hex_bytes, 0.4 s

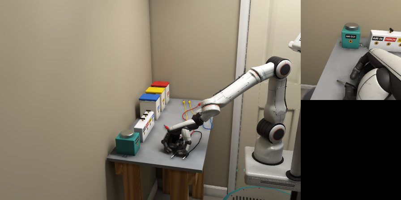R 86 771 1228, -23 86 -46, -88 2 48, 10, tips 25 45 155, 25 90 157, 9 62 105, -14 57 93, -30 55 84. Base. Camera 1624, -2 36 93, 100 4 0

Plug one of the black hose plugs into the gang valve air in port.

7C981F82972880A955FC88088477FF8017AA802800800800800800800800800800800800800
